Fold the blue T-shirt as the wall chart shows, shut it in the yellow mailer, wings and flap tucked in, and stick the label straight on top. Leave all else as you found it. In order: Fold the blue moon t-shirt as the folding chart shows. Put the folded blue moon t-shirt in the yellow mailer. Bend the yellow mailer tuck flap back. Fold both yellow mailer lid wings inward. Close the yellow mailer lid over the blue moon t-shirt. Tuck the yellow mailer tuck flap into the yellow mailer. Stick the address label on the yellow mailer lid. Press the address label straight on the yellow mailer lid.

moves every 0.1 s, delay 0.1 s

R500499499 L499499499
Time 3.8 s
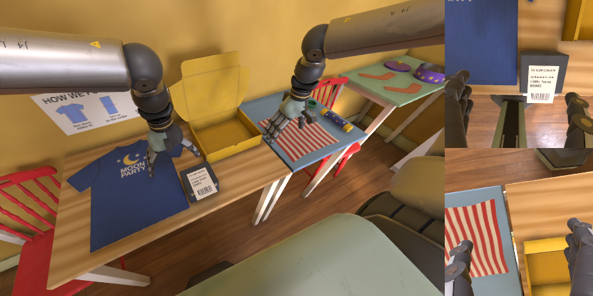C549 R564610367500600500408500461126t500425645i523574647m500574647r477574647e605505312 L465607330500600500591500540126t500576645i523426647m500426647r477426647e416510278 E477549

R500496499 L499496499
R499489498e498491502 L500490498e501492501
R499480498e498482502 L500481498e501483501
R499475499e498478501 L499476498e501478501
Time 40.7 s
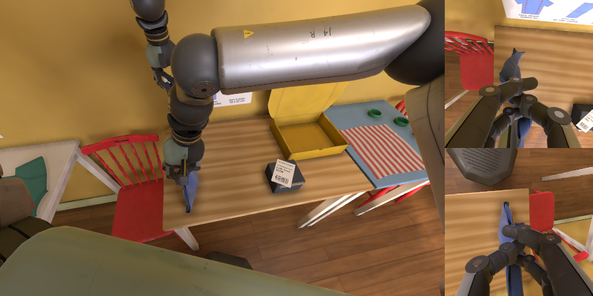C552 R476601306475597496405475480000t500499641i523488639m500514650r477494643e567518303 L460580380498599515598499520000t500499641i523514639m500485650r477507641e418499309 E511552

hold
R501499498
hold
hold
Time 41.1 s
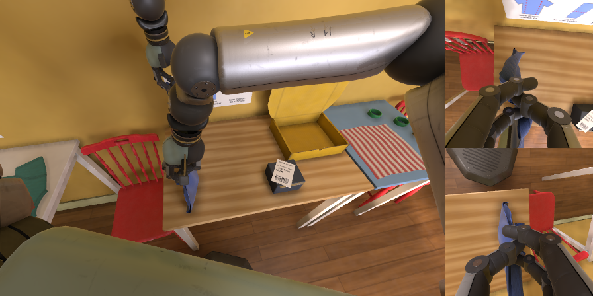C552 R476601306475597496405475480000t500499641i523488639m500514650r477494643e567518303 L460580380498599515598499520000t500499641i523514639m500485650r477507641e418499309 E511552

hold
R503500499500501499500 L503499499
R505501499 L505500500
R507502499 L507501500
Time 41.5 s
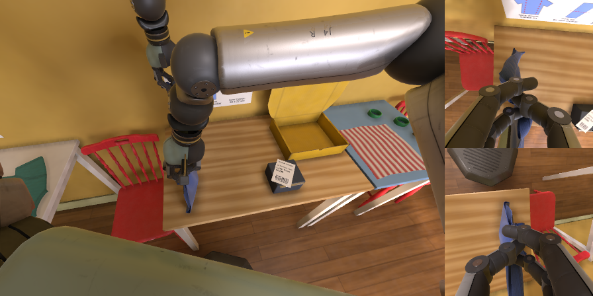C552 R476601306476597497405476480000t500499641i523488639m500514650r477494643e567518303 L460580380498599515598499520000t500499641i523514639m500485650r477507641e418499309 E511552

R510504500500500499500 L510502500
R513506501 L513504501499500500500
R514507501500500499500 L515506502
R516509501500500498500 L516507502499500500500
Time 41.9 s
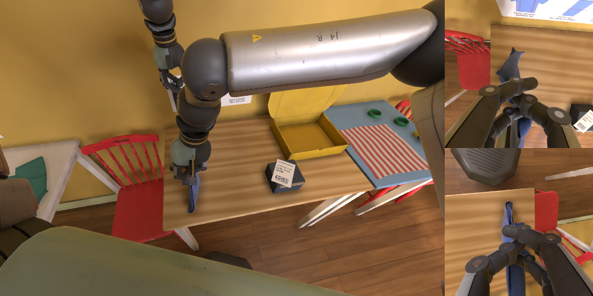C552 R480603307477597497405477480000t500499641i523488639m500514650r477494643e570518304 L464582381498599513598499520000t500499641i523514639m500485650r477507641e422500311 E511552

R516510501e509502500 L516507502
R516510501501500498500e509502500 L516509501499500500500
R517511501e509504500 L516510502
R516512501500500498500 L517511502499500499500
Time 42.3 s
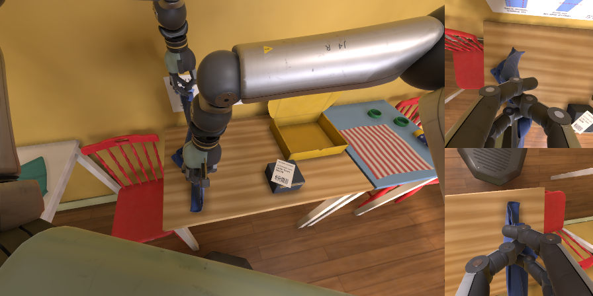C552 R488608309480598498404480480000t500499641i523488639m500514650r477494643e575520303 L472587383498599512598499520000t500499641i523514639m500485650r477507641e429503315 E511552

R517514501 L517512502499500499500
R517514501500500498500 L517513502499500499500
R518516501 L518514502499500499500
R518517502501500498500 L518515502499500499500
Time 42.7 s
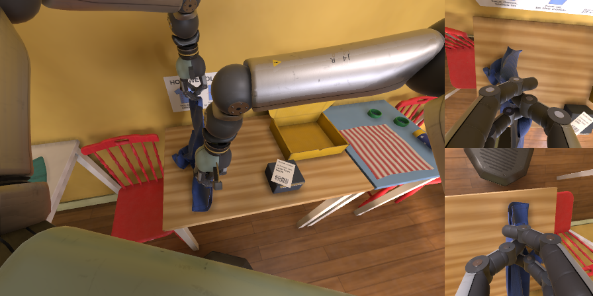C552 R495615310482598497404482480000t500499641i523488639m500514650r477494643e579523304 L479593384500600510598498520000t500499641i523514639m500485650r477507641e434506319 E511552

R518518502501500498500 L518516502499500499500
R518518502500500497500 L518518502499500499500
R518519502500501497500 L518519502499499498500
R518520502 L518519503499500498500
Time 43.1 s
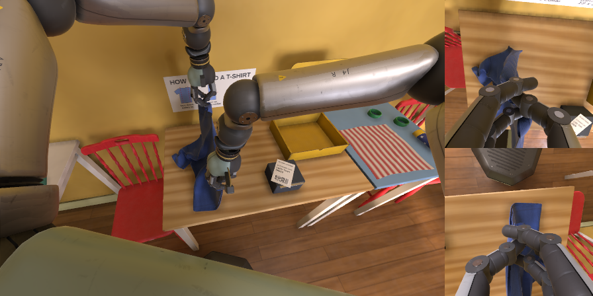C552 R503623312486599498403486480000t500499641i523488639m500514650r477494643e582527304 L487602386501600508598497520000t500499641i523514639m500485650r477507641e440512322 E511552

R518521501500500498500e508509500 L518519503499500498500
R517520502501500497500e505508501 L517518501
R515517502e504509501 L514516501499500499500
R511513500500500499500e504506500 L511511501
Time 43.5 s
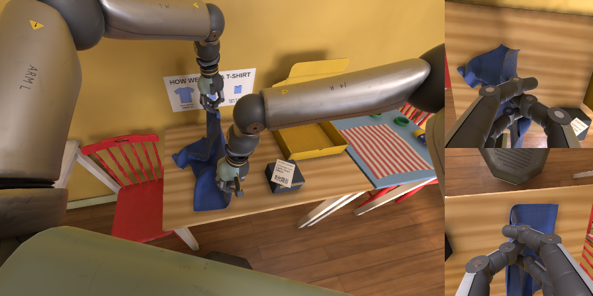C552 R509631313489599499403489480000t500499641i523488639m500514650r477494643e585530304 L494609387503600506598496520000t500499641i523514639m500485650r477507641e445517325 E511552

R507508500500500499500e502504500 L506507500500500499500
R503503500 L503502499
hold
L500499499
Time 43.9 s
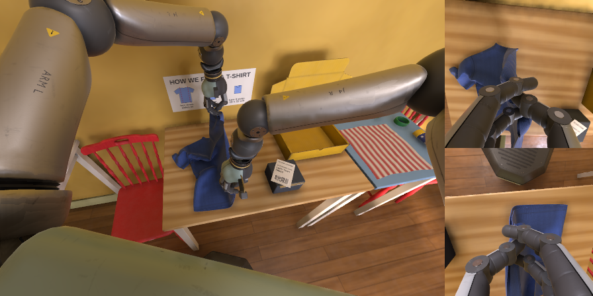C552 R512634313490599499403490480000t500499641i523488639m500514650r477494643e586532304 L496612387504600506598495520000t500499641i523514639m500485650r477507641e448519326 E511552

hold
hold
hold
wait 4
R502501498500500499500 L502500499
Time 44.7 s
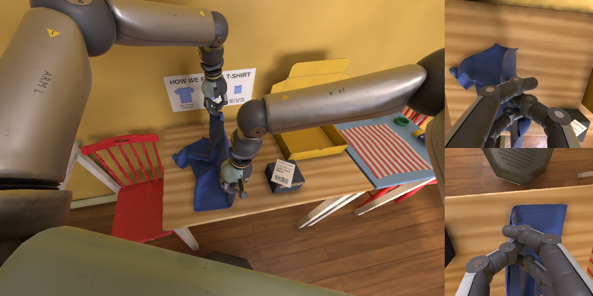C552 R512634313490599499403490480000t500499641i523488639m500514650r477494643e586532304 L496612388504600506598495520000t500499641i523514639m500485650r477507641e448519326 E511552

R504503499500500498500 L505502500500500499500
R507505500500500497500 L509505501500500498500
R510506501501500495500 L512507503501500497500
R512509501501500494500 L516509504501499496500
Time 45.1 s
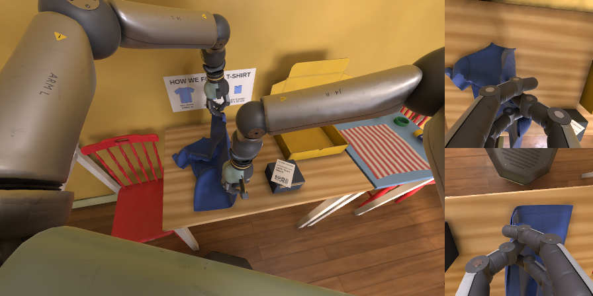C552 R515636314495600499402495479000t500499641i523488639m500514650r477494643e584532305 L500615389507600506598492520000t500499641i523514639m500485650r477507641e449522327 E511552

R513510501501501493500 L517512504500499496500
R514512502501501493500 L518513504501500496500
R514512502501500493500 L518513504501500496500
R514513502501500492500 L518513505501500496500
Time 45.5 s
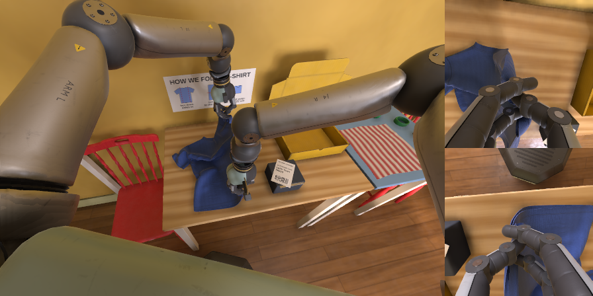C552 R521641316505600501402505480000t500499641i523488639m500514650r477494642e581533306 L508621391513599507597486520000t500499641i523514639m500485650r477507641e453527328 E511552

R514513502501500493500 L518513504501500495500
R514513502501500493500 L517513504501500495500
R514514501501500493500 L517514504501500496500
R513515502501500494500 L517515504501500496500
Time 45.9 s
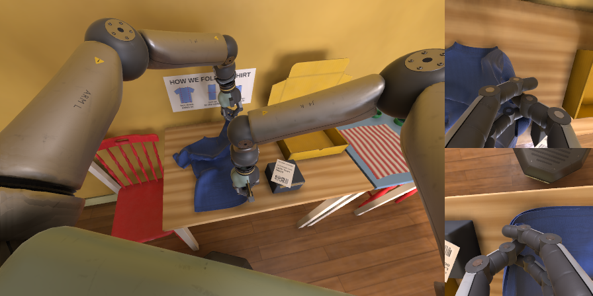C552 R527647317516599503403516480000t500499641i523488639m500514650r477494642e576536307 L516627394519598507596480519000t500499641i523514639m500485650r477507641e458534329 E511552

R513515502500500494500 L516515504501500496500
R513515502500500494500 L515516504501499496500
R512515502501501494500e489507502 L515516504501499496500
R511514502501501495500 L513513503501500496500
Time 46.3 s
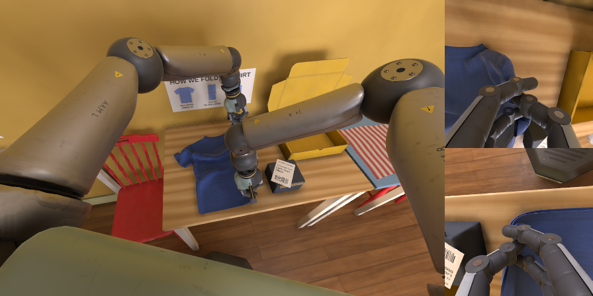C552 R533654319524597503405525480000t500499641i523488639m500514650r477494642e572539308 L523634396525597508595474520000t500499641i523514639m500485650r477507642e462541330 E511552

R509511501501500496500 L511511502500500496500
R507508500501500497500 L507507502
R504506499500500498500 L504505500501500499500
L502501499501500499500
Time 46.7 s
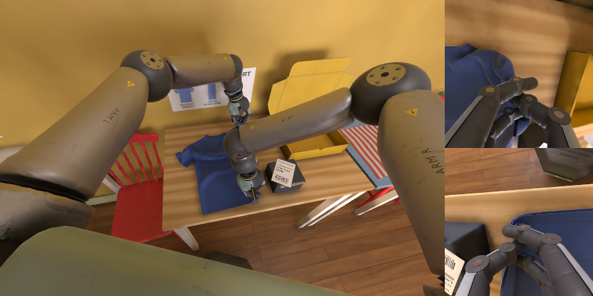C552 R535657320529596504406529480000t500499641i523488639m500514650r477494642e571540308 L526638397528596508594471520000t500499641i523514639m500485650r477507642e465545329 E511552

hold
R500500498
hold
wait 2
L497499498
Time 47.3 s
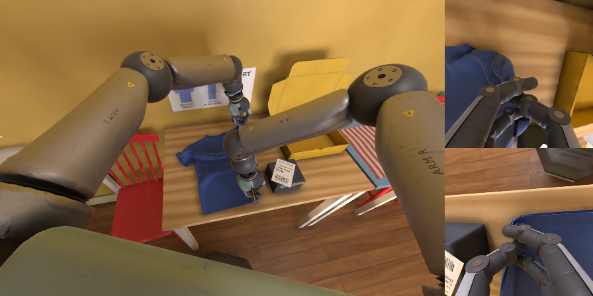C552 R536657320529596504406529480000t500499641i523488639m500514650r477494642e570541308 L527639397529595509593470519000t500499641i523514639m500485650r477507642e465545329 E511552

L495500496499500501500
R500500498500500501500 L491501495499500502500
R500500497500500502500 L488502493499500502500
R500501497500500502500 L484503491498500502500
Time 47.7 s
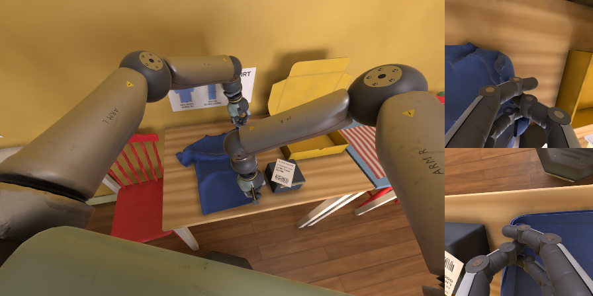C552 R536658320529596504406529480000t500500641i523488639m500514650r477494642e571541308 L525639396527596508594472519000t500499640i523514639m500485650r477507641e464545330 E511552

R499501498500500503500 L482504489497500503500
R500501498499501503500 L481506489497501504500
R500501498499501503500 L481508489498501504500
R500502498500500503500 L482509489499500504500
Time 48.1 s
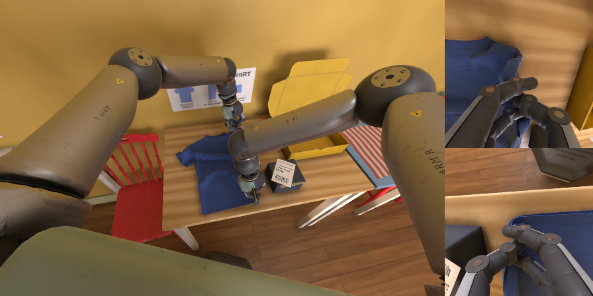C552 R536658319525597503405525480000t500500641i523488639m500514650r477492642e574541308 L518642393523597504595476520000t500498640i523514639m500485650r477507641e459544330 E511552

R501502498 L482509488499500504500e494497501
R501502498500500502500 L483509488499500504500e495498501
R500502498500500503500 L483510489499500504500
R501502498500500503500 L483513488499500504500
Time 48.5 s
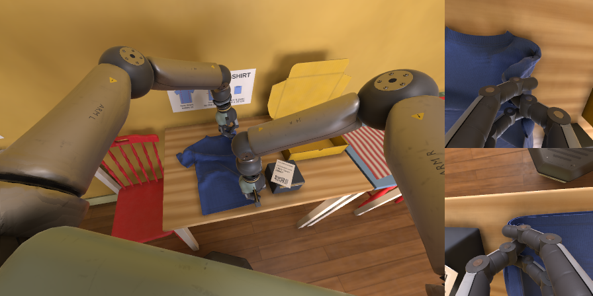C552 R536661319521598503404522480000t500500641i523488639m500514650r477491641e576543308 L510647388518598503596482520000t500498640i523514639m500484650r477509640e454543331 E511552

R501502498500500503500 L485513489500500503500
R500503498500500503500 L485514490500500504500
R500503498500500503500 L487514491499500504500e499514501
R501502498499500503500 L489515492499500504500e501517501
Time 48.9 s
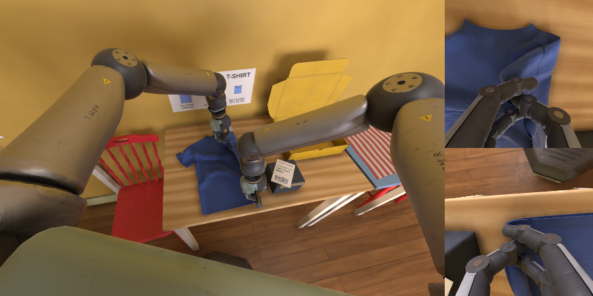C552 R536662319517599503404517480000t500500641i523488639m500514650r477491641e580544307 L503653384512599502597488520000t500498640i523514639m500484651r477509640e450545331 E511552

R501502498 L490516493499500505500
R501502498500500502500 L493514496500500504500
R501503498500500502500 L496513496500500504500
L498509497
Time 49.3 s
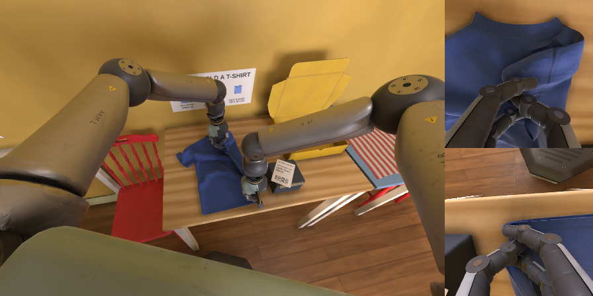C552 R536663318513599502403514480000t500500641i523488639m500514650r477491641e582545307 L498660381506600500598494520000t500497640i523514639m500484651r477510640e451550331 E511552

R501501498500501501500 L499506498500500502500
R500500498 L498503499
hold
hold
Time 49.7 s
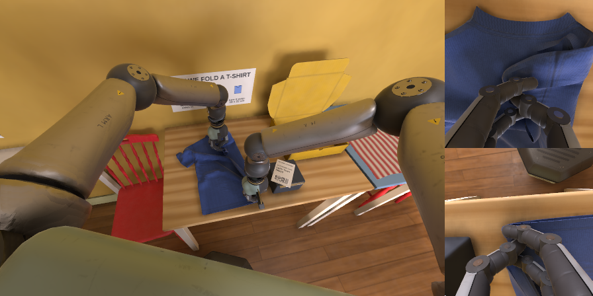C552 R536664318512599501403512480000t500500641i523488639m500514650r477491641e584545307 L498664381503600500598497520000t500497640i523514639m500484651r477510640e454552331 E511552

hold
hold
hold
L499500499
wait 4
Rt500518488i500501501m500473488r500498499 Lt500485489i500498501m500527487r500499500
Rt500503496i500514505m500486492r500511503 Lt500500498i500484506m500514493r500486505
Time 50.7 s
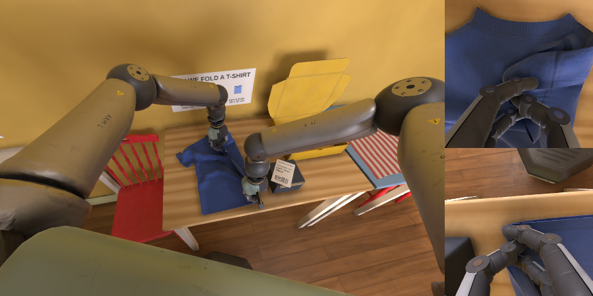C552 R536664318512599501403512480000t500500641i523488639m500514650r477491641e584545307 L497664381503600500598497520000t500497640i523514639m500484651r477510640e453552331 E511552

Rt500481503i500526507m500505497r500522505 Lt500523504i500467508m500494496r500474506
Rt500471504i500537507m500514497r500533505 Lt500532505i500464506m500486496r500462506
Rt500468505i500529504m500516497r500530503 Lt500536505i500473503m500483497r500466503
Rt500479502m500512498 Lt500524502i500480501m500487499
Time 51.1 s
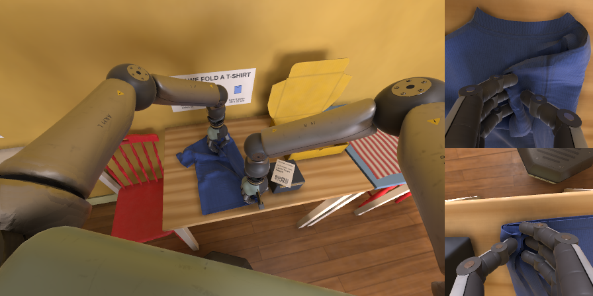C552 R536664318512599501403512480019t500484644i523515646m500520648r477515646e584545307 L497664381503600500598497520021t500516643i523485646m500478647r477482646e453552331 E511552

Rt500490501i500508500m500505499r500509500 Lt500515501i500487501m500494500r500491501
Rt500498500m500501500 Lt500504500i500492500r500499500
Li500497500
hold
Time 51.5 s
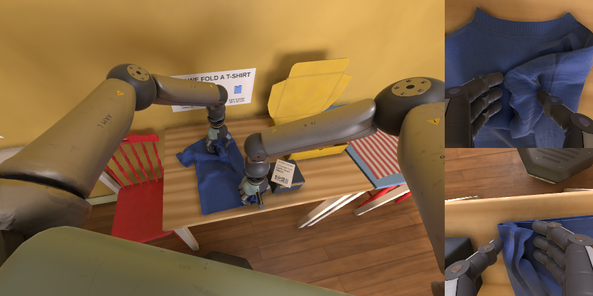C552 R536664318512599501403512480040t500470645i523528647m500528646r477528646e584545307 L497664381503600500598497520047t500533645i523469647m500468647r477469646e453552331 E511552

Lt500499500
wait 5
R500494499 L500494499
R500488499 L500489499
R499479499500500501500 L499482500500500501500
R497473498 L499477500500500502500
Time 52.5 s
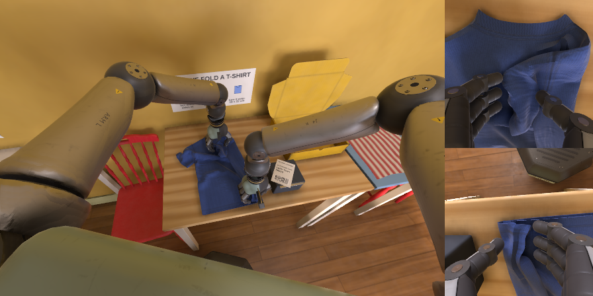C552 R536661318512599502403512480040t500470645i523528647m500528646r477528646e584544306 L497662381503600500598497520047t500533645i523469647m500468647r477469646e453550331 E511552

R495470498500500502500 L498472501500500502500
R492470497 L497471502
R487471497500500502500e496482498 L493472505500500501500
R481473497499500503500e493483499 L490473507e498490498
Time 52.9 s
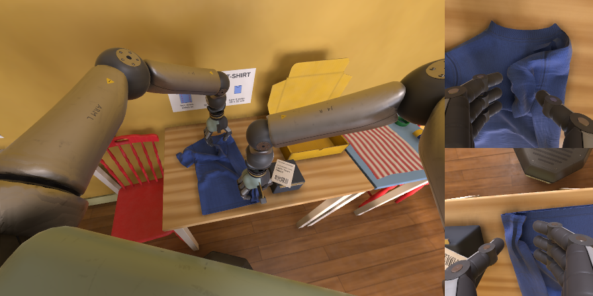C552 R533649317509600502402510480040t500470645i523528647m500528646r477528646e587536305 L496651382500600500598499520047t500533645i523469647m500468647r477469646e452543331 E511552

R475475496499499503500 L485475509
R470477495 L481476510
R465479495500500503500 L477477513
R461482494 L475479514
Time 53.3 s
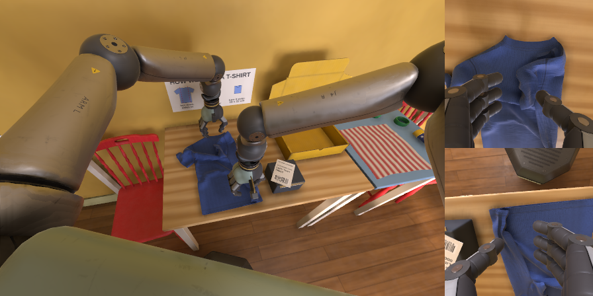C552 R523638316506600501402506480040t500470645i523528647m500528646r477528646e582529305 L490640386500600500598500520047t500533645i523469647m500468647r477469646e448538330 E511552

R462486494499500503500 L476483514
R466490494499500503500 L478486513
R475494496500500502500 L483491509
R483496497e487498501 L489494505
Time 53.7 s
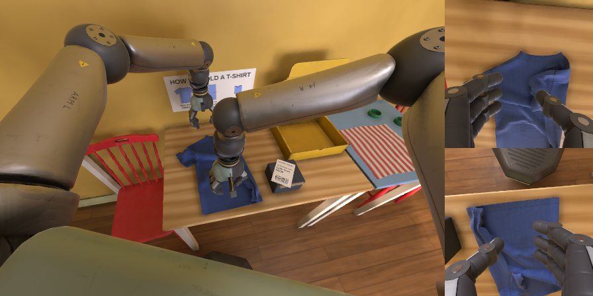C552 R507632313501600500402501480040t500470645i523528647m500528646r477528646e572528306 L480633393500600500598500520047t500533645i523469647m500468647r477469646e446534330 E511552

R492498498500500501500e494498500 L495496502
R498499498
L501499498
hold
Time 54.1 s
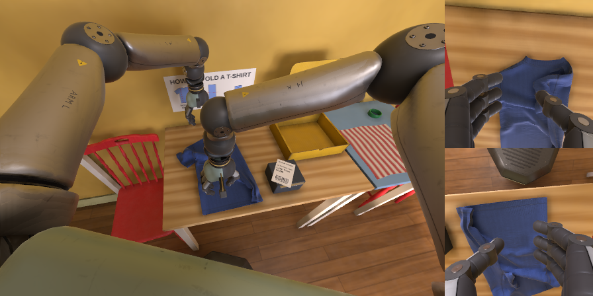C552 R502631313500600500402500480040t500470645i523528647m500528646r477528646e568527306 L477631395500600500598500520047t500533645i523469647m500468647r477469646e445534330 E511552

R501500499
R500505499e501506500 L501504498e504511501
R501512499e501514500 L501512498e504519501
R501519499e501521500 L500520498e504524501
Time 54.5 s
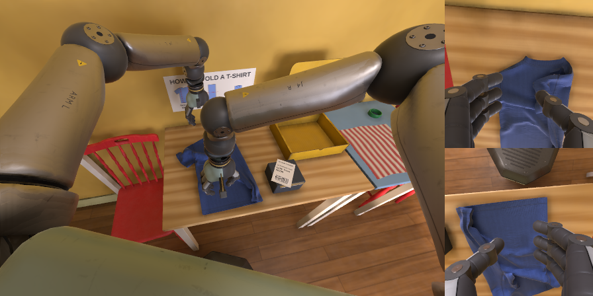C552 R502631313500600500402500480040t500470645i523528647m500528646r477528646e568528306 L477631395500600500598500520047t500533645i523469647m500468647r477469646e445534330 E511552

R501523499e501524501 L501523499e504526501
R501525498e500525501 L501524499e504526501
R500521499e500522500 L500520498e504523501
R500514499e501517499 L500514497e503520500
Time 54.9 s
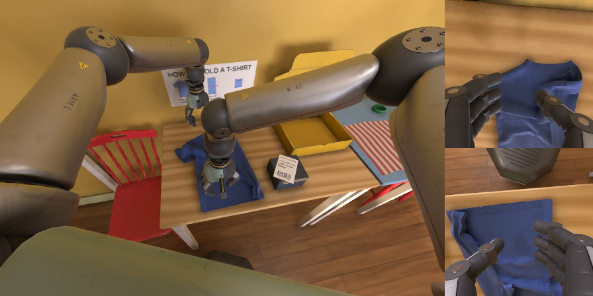C552 R502633313500600500402500480040t500470645i523528647m500528646r477528646e568530306 L477633395500600500598500520047t500533645i523469647m500468647r477469646e445536330 E511552

R501505499
hold
hold
hold
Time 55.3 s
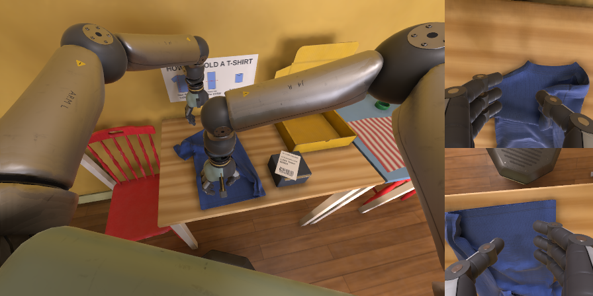C552 R502631313500600500402500480040t500470645i523528647m500528646r477528646e569527306 L477631395500600500598500520047t500533645i523469647m500468647r477469646e445534330 E511552

R500500499
L501500499
R502502500 L502503497
R504506501 L503506496
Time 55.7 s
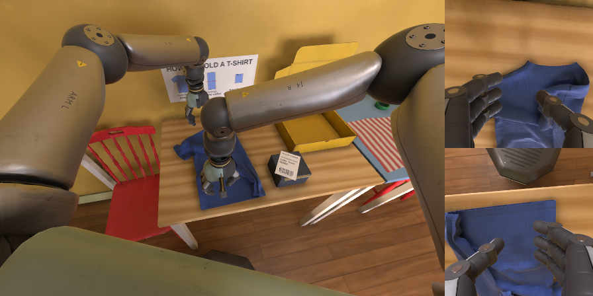C552 R502631313500600500402500480040t500470645i523528647m500528646r477528646e569528306 L477631395500600500598500520047t500533645i523469647m500468647r477469646e445535330 E511552

R505511502 L504510494
R506515503 L506514493
R507517504 L506517493
R507517504 L506518493
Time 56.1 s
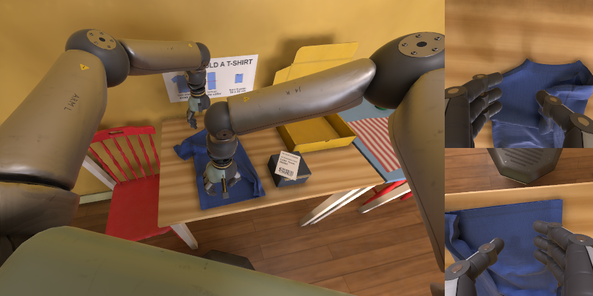C552 R504636314500600500402500480040t500470645i523528647m500528646r477528646e569531307 L478636393500600500598500520047t500533645i523469647m500468647r477469646e445537330 E511552

R506517503 L505517494
R505517502 L504516495
R503515501 L502514496
R502513499 L501513497
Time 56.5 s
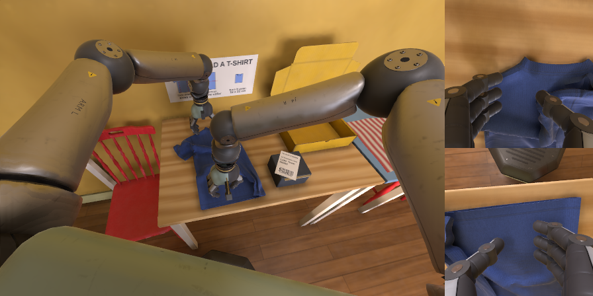C552 R506644316500600500402500480040t500470645i523528647m500528646r477528646e570536308 L480644391500600500598500520047t500533645i523469647m500468647r477469646e445541331 E511552

R501512498 L501511499
R500510499 L501509499
R500507499 L500505499
R500503499 L500502498
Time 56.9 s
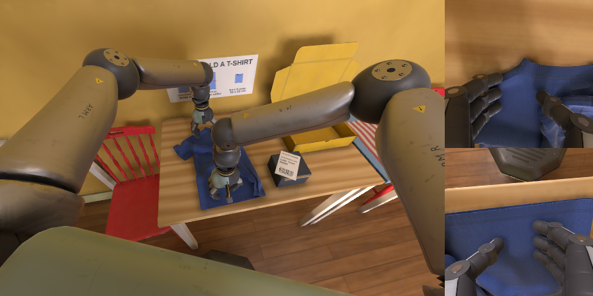C552 R506650316500600500402500480040t500470645i523528647m500528646r477528646e569540309 L481650391500600500598500520047t500533645i523469647m500468647r477469646e447545331 E511552

R501501499 L500501498
hold
hold
hold
hold
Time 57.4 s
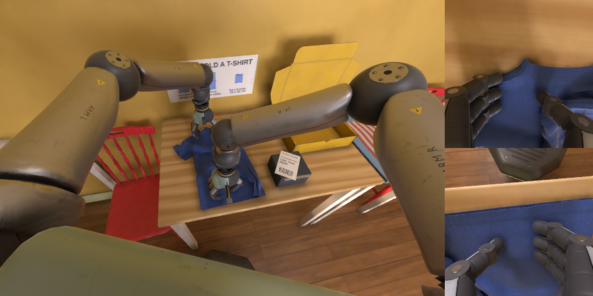C552 R506650316500600500402500480040t500470645i523528647m500528646r477528646e569540309 L481650391500600500598500520047t500533645i523469647m500468647r477469646e447546331 E511552

Lm500501500
R501501498r500500501 L500500500
Rm500500501 L501500501
R501501497 L501500501
R501501496 L501500502
L502500503
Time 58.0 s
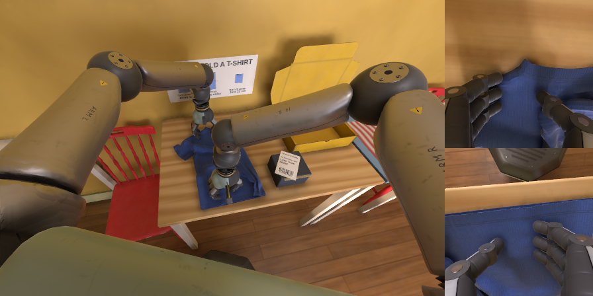C552 R506650316500600500402500480040t500470645i523528647m500528647r477528647e570540309 L481650392500600500598500520046t500533645i523469647m500469646r477469646e448546331 E511552

R501502497 L502500504
R501502496 L502499505r500500501
Rm500501500r500501500 L502500506e513513499
R502502496 L503500507e517516500
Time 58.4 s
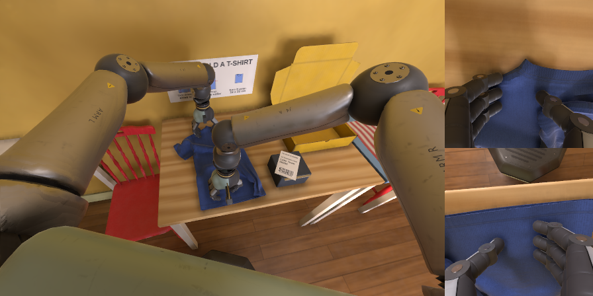C552 R506650316500600500402500480039t500470645i523528647m500527647r477527647e570540309 L481650394500600500598500520046t500533645i523469647m500469646r477469646e451547331 E511552

L502500508e520514499
R502502496m500501500 L502500509
Rr500501500 L503500508
R501502496 L503501508t500499500
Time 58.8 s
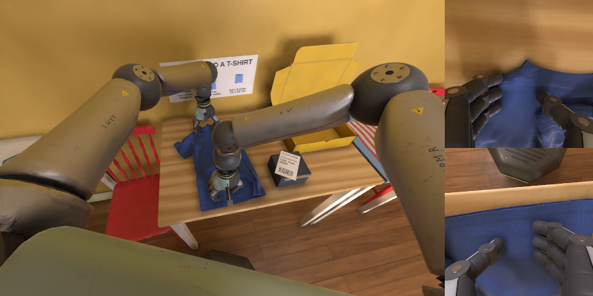C552 R506650315500600500402500480040t500471645i523528647m500528647r477528647e570540309 L482650399500600500598500520046t500533645i523469647m500469646r477469647e460553331 E511552

Ri500501500 L502500507
L502500505m500500501
R501502497 L502500503
Rt500499500
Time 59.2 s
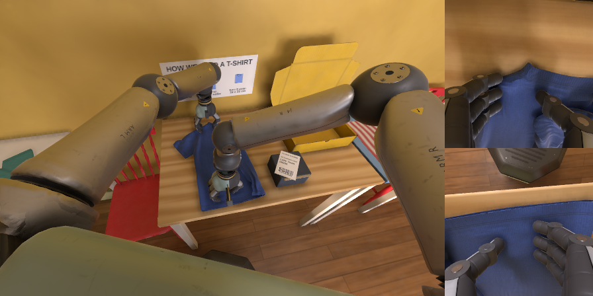C552 R506650315500600500402500480040t500471645i523528646m500528647r477528647e570540309 L483650402500600500598501520045t500532645i523469647m500469647r477469647e467557329 E511552

hold
hold
hold
R501499497 L499496498t500497500i500503500m500503499r500503499
R501495497e499494499 L499491497t500492499i500504500m500505499r500505499
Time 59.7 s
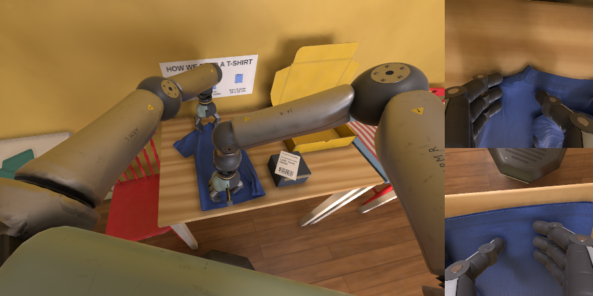C552 R506650314500600500402500480040t500470645i523528646m500528647r477528647e570540309 L483650402499600500598501520045t500532645i523469647m500469647r477469647e467557329 E511552

R500490498500500500500 L498483496t500484496i500508498m500509498r500509498e494490502
R499484498 L496477494t500480494i500510498m500511498r500511498e490485503
R498481498i500499500 L494475491t500504501i500499501m500499501r500499501
R496481498 L493475488i500496501m500495501
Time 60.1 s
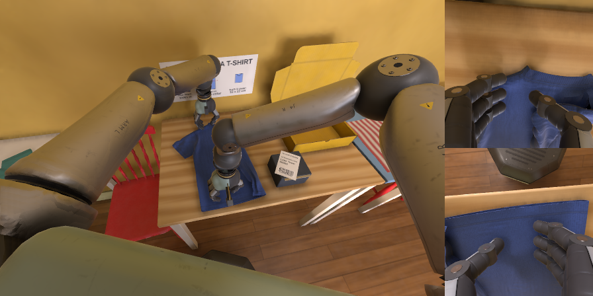C552 R506646314500600500402500480040t500470645i523528647m500528647r477528647e570537308 L482644401500600500598500520025t500520642i523476645m500477645r477477645e463552330 E511552

R495482498 L490477487
R497489499 L493486491r500497500
hold
L501500498t500501500
